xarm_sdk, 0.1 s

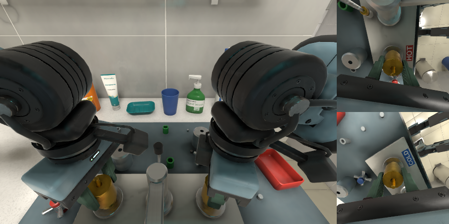R 350 -86 96, 0 1 -100, -96 29 0, 40. L 347 124 97, 0 0 -100, -96 29 0, 40. Base. Camera 221 0 361, 82 0 -58, 0 -100 0
right.set_servo_cartesian([350.3, -86.2, 96.4, 179.9, 0.4, -106.9])
right.set_gripper_position(312)
left.set_servo_cartesian([347.4, 123.6, 96.8, 180.0, -0.1, -107.0])
left.set_gripper_position(312)
base.move(0.0, 0.0, 0.0)

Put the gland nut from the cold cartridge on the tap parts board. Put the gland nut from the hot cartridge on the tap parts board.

right.set_servo_cartesian([350.2, -86.1, 101.1, 179.9, 0.4, -108.9])
right.set_gripper_position(243)
left.set_servo_cartesian([347.3, 123.6, 101.5, 180.0, -0.1, -108.8])
left.set_gripper_position(243)
